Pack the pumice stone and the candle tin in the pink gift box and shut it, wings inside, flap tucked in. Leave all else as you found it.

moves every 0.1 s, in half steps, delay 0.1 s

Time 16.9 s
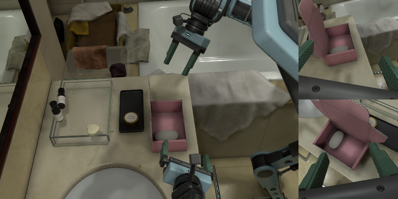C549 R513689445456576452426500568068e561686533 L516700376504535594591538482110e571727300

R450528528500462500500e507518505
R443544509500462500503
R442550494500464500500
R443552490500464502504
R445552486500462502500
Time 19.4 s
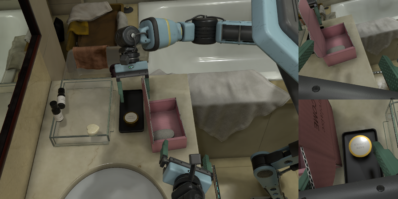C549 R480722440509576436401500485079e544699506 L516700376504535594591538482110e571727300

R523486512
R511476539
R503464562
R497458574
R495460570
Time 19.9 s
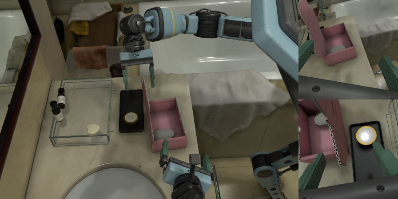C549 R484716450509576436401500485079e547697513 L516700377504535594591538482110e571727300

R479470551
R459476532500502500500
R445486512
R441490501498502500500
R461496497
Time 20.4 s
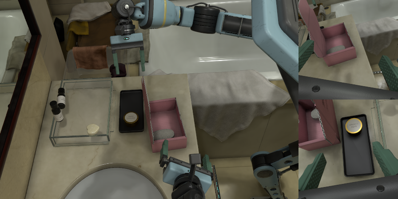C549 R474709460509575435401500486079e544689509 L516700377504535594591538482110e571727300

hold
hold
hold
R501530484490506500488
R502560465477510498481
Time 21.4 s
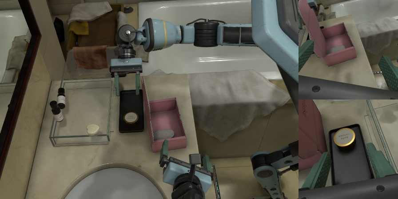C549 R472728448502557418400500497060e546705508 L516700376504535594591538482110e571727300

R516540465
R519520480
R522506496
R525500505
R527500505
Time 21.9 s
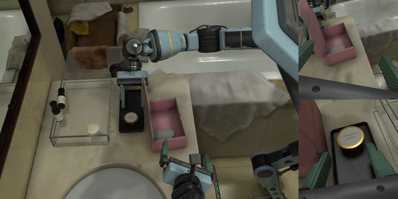C549 R477735443501554416400500499060e550713510 L516700376504535594591538482110e571727300

R525500504
R523500502500498500500
hold
R504500501
hold
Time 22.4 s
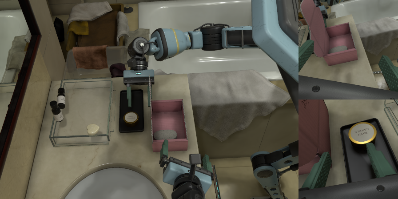C549 R483735443502554416400500498060e554715515 L516700376504535594591538482110e571727300

hold
R478498500504500499512
R455494498510498500500
R458494492518496501500
R474498482523494502500
R490504465527494501500
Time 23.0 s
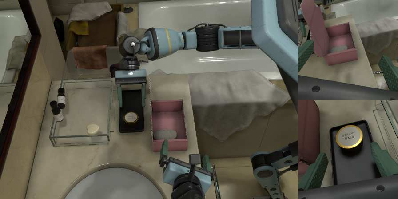C549 R475735442504562422400500495072e548710509 L516700376504535594591538482110e571727300

R501514451529494501500
R503520451521494502500
R503520463510496500500
R503514481504500499500
hold
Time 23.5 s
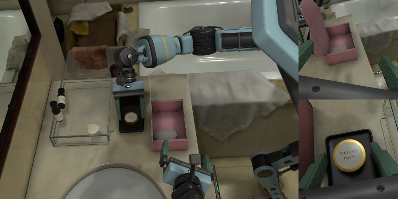C549 R475739431507575434400500490072e543705499 L516700376504535594591538482110e571727300

hold
R500500500500500500471
hold
hold
hold
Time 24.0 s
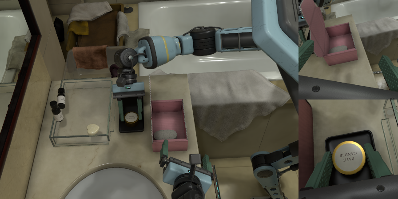C549 R475739431506575435400500491052e543706498 L516700376504535594591538482110e571727300

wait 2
R499474504
R498444513
R497420527500504500500
R497414539500510500500
R499420541498522500500
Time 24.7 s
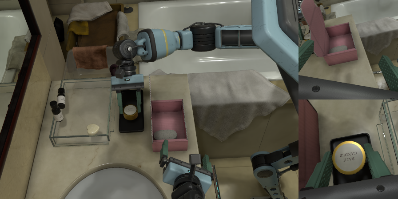C549 R475729434505576435400500492052e542701501 L516700376504535594591538482110e571727300

R501434538500532500500
R505442536500536500500
R509444535500536500500
R513446536500538498500
R519446535498538498500
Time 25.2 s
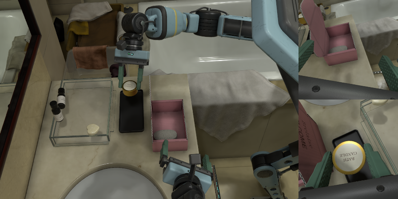C549 R475710445486576436402500521052e547695515 L516700376504535594591538482110e571727300

R527450534498536500500e534474555
R532452531500536500500e536474550
R539454525500538500500
R546460518500538498500
R552470509500538498500
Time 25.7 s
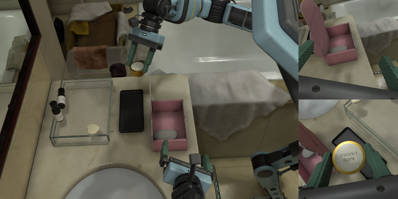C549 R483697454464575445416500554052e557690529 L516700376504535594591538482110e571727300

R557482498500538498500
R556498484500536498500
R552510474500536498500
R543524468500538500500
R535534461500538500500
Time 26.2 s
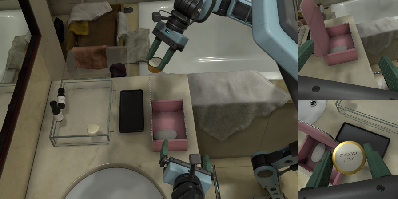C549 R498693452447575461440500580052e562686534 L516700376504535594591538482110e571727300

R527540458500538498500
R519544460502538498500
R513550461502538498500
R507552462500538500500
R503558461500532500500
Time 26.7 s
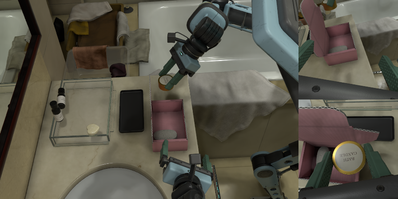C549 R505704441437576482473500596052e552689523 L516700376504535594591538482110e571727300

R499562462500524500500
R496562466500514500500e480526459
R495554474e491524475
R497534486e498516490
hold
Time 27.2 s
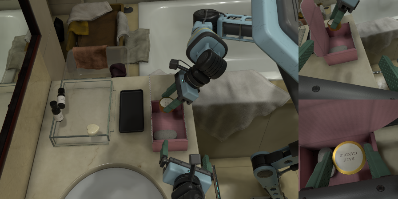C549 R505720432435575495492500600052e545696511 L516700376504535594591538482110e571727300

hold
hold
R500520500500502500500
R500542502
R500550502500502500500
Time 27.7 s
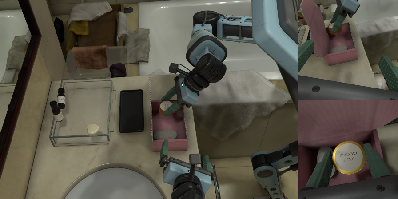C549 R505723431435575495492500600052e546698510 L516700376504535594591538482110e571727300

R500548500
R500546500
R500540500
R500530502
R500522500500500500510
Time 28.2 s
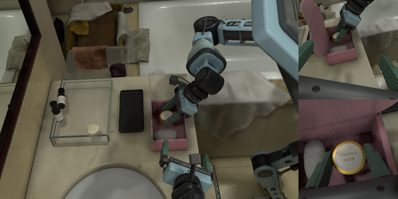C549 R505736431435575495493500600052e548705511 L516700376504535594591538482110e571727300

R500512500
hold
hold
hold
hold
R500468500e491476498 L487504506501494486500
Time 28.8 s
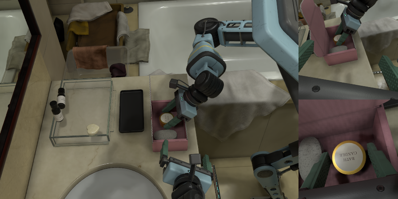C549 R505739431435575495493500600062e548706511 L516700376504535594591538482110e571727300

R502436500 L472510511503488473491
R508424497502492500500 L466510514502486469500
R513426494502484500500 L466510514502486467475
R515434491502474502500 L468510514502486467500
R514446489504466501500 L468510514502486469481
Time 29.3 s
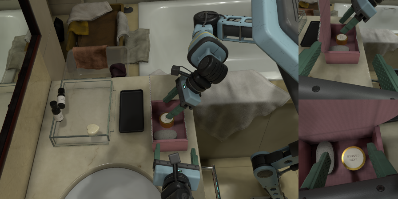C549 R507722431435575491484499599062e546698512 L508703380503532595599514493085e568726302

R512452490504464501500 L466510516504484469500
R510450488502464502496 L466512516504484469481
R508450488504464499500e508468519 L468512516502486469500
R506450487504464499496e507464517 L468510516502486467485
R502450487504464501500e506470513 L471510518502486467500
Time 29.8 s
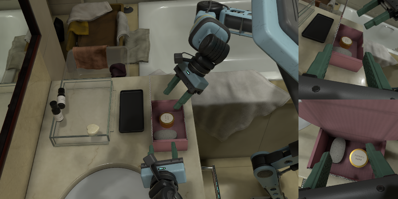C549 R510709427441576472452494588055e548690517 L500705384499529596598483506046e565726306

R497450486504464501497 L471512522502486469500
R493452485504464499500 L474514527503486471500
R491454485504464501496 L480514532502488475500
R489452486502464502500 L487516549501494486500
R485454484502464502497 L492520567
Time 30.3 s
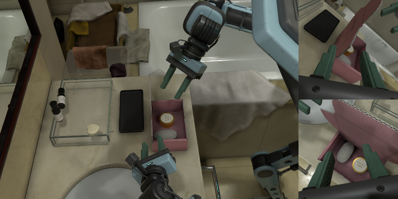C549 R509696424452577457425490566048e549683518 L493709392495528596589458517040e562725311

R481456485502464502500 L495520570
R477460484504464501497 L497518564
R472464483504464501500 L496516556
R470470481504464501500 L497514547
R467484478504464501500 L499508529
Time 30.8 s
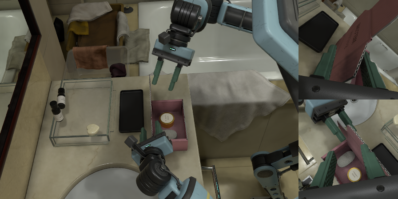C549 R502684419469578446408488536042e546679513 L492714409495528596589457517040e558727321

R467500476504464501500
R473520476505464503500
R482536479505464503500
R490548481502472502500
R497552482502480502500
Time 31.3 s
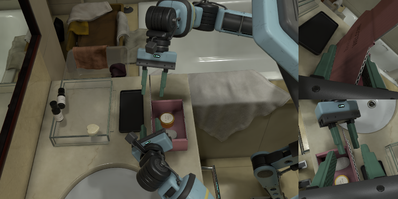C549 R495688413487581442401486503042e541680502 L492715412495528596589457517040e558727323

R500534488502488502500
R499510496 L500500500
hold
hold
R503500504500502500500 L500502500501498484500
R507498505500504500500 L502504500502494467500
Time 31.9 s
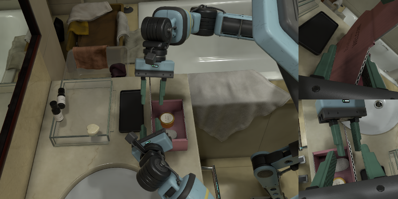C549 R495694411491581442401486495042e540684500 L492715412495528596589457517040e558727323

R507498505500504500500 L502504502501492463500
R506498501 L502502500501490463500
R506500499 L500500500501490463500
R508500499 L500500500501490463500
R508498501 L500500500501490463500e498502500
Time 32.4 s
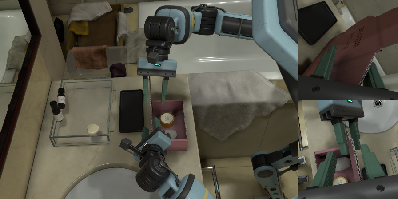C549 R497694412490581442401486498042e541684502 L492715412497527596568430522040e558727323

R510498500 L500500500500490467500
R514500499 L500500500501494482500
R518502501500500498497
R522506500 L500500500500500498500
R525510502e507502517
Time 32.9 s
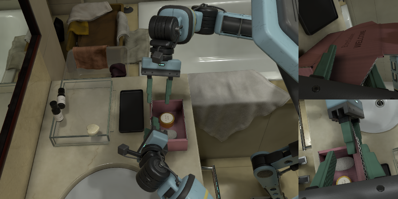C549 R500694412490581442401486498040e541685503 L492715412497527596550417525040e558727322

R526516499
R524520500
R522528500 L496498499
R518532499
R512534500
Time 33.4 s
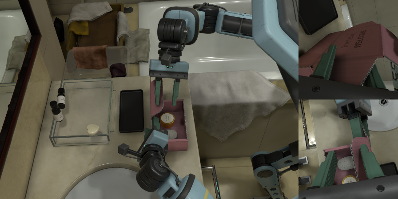C549 R506697412489581442401485498040e543686507 L493715412497528596550417525040e558727322

R506534499
R500530500
R500522500
R502504500
R502486500 L498498498500500502500
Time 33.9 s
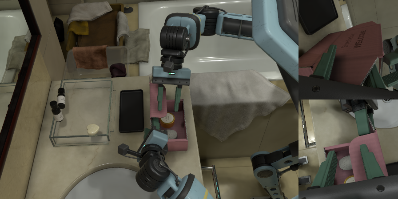C549 R507703412490581442401486498040e544690509 L492715412497528596549417525040e557727322

R496470499 L498498498501504516500
R487462505500502500500 L498498498497506529500
R472454525496506499500 L497504496490504532500
R464448549489512498500 L497506492481500532500
R458456569486518499500 L498506490477498531500
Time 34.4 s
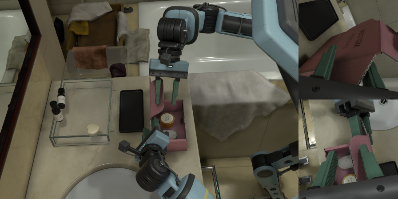C549 R504695414489580441401486500039e543686508 L492715411495530595564428526040e557726322

R458470579484520499500 L498504490477498529500
R459486585483520497500 L498504490477498529500
R463502586483520497500 L498504490477496531500
R471522585484520499500 L498504490479496530500
R482542579484522499500 L498504488479498528500
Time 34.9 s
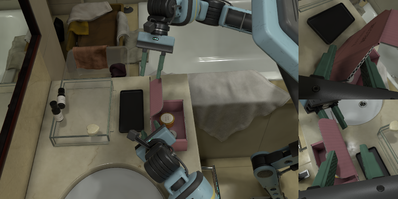C549 R493688435479571433402490520039e551688521 L491716408482547587581457540040e557722316

R493564562483522497500 L498502488477498531500
R502578542483520497500e561540554 L498502488477498531500
R507586517485520497500 L500502488477498529500
R508586499486518499500 L502502487478498526500
R501574482490512500500 L501500494487498517500
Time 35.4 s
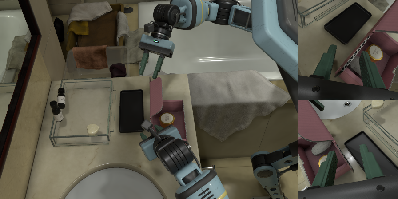C549 R491706449467561428408497540039e566699536 L491717405465556575587490548040e558719311

R495554474496506499500
R494530481
hold
hold
hold
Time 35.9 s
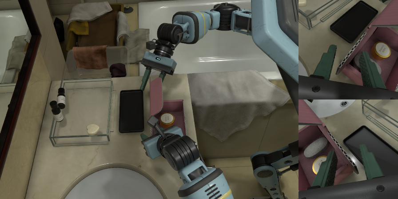C549 R491718445463557427411500545039e568705536 L491717404460558571587500549040e558718310

hold
R495498497500516500500 L494502499500486500500
R493496497500532500500 L488502500500470500500
R500498500502536500500 L494502501500466500500
R504500501502536500500 L502502498500464500500
R505500503500536500500 L506502497500464500500
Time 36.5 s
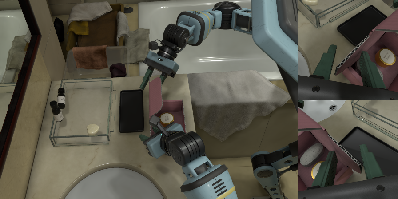C549 R490718445450558435421500561039e569704537 L489717404448558563577500563040e558719311

R507502503500536500500 L506500497498464500500
R506502501500536500500 L506500499498464500500
R506502501500536500500 L504500499500464500500
R506502499500536500500 L506500501500464500500
R506502499500538500500 L506500501500462500500
